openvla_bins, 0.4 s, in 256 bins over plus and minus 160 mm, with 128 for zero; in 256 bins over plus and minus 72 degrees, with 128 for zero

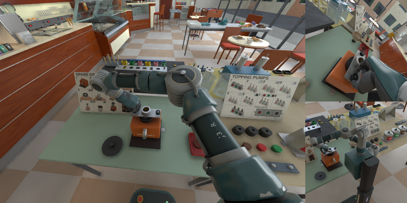R -102 45 563, 0 69 73, 100 5 -5, 9, tips 11 30 123, 15 63 125, 6 45 63, -10 43 56, -22 41 51. Base. Head 6 46. Camera 637, 0 -69 -72

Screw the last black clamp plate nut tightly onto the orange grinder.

128 120 120 128 128 128 37 125 118 130 127 138 130 128 128 128 128 128 128 128 128 128 128 128 128 128 128
